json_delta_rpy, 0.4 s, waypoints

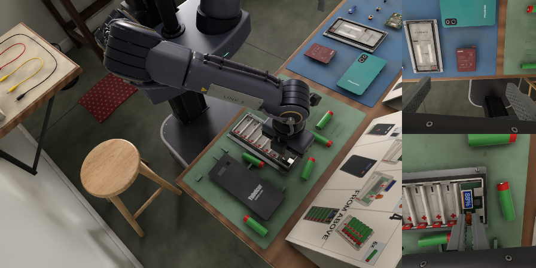R 570 -82 49, -1 0 -100, 99 14 -1, 7. L 410 279 235, 0 0 -100, 0 -100 0, 110. Base. Camera 780 -364 742, -51 20 -84, 63 75 -20

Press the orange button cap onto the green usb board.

{"right": {"position": {"x": -0.4, "y": 0.1, "z": -12.8}, "rotation": {"roll": 0.3, "pitch": -0.3, "yaw": -0.5}, "grip": 0.00}, "left": {"position": {"x": 0.2, "y": -0.2, "z": 0.0}}, "base": {"forward": 0.1, "left": 0.1, "turn_left": 0.0}}
